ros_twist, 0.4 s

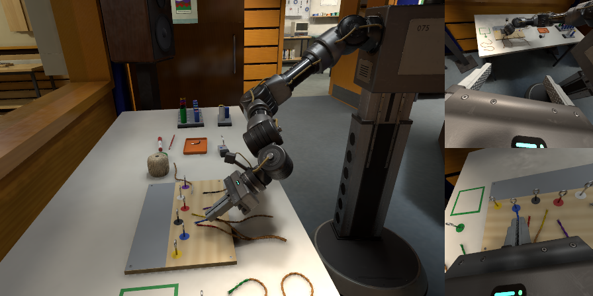R 533 -693 49, 21 -76 -61, -96 -27 0, 3. L 540 60 447, -21 -82 -53, -96 28 -7, 110. Camera 1092 -618 492, -91 -7 -42, -6 100 -2

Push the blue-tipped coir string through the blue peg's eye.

right_twist: {linear: {x: 0.027, y: -0.055, z: -0.003}, angular: {x: 0.00, y: 0.00, z: 0.00}}
right_gripper: {position: 0.000}
left_twist: {linear: {x: 0.000, y: 0.000, z: 0.000}, angular: {x: 0.00, y: 0.00, z: 0.00}}
left_gripper: {position: 0.110}
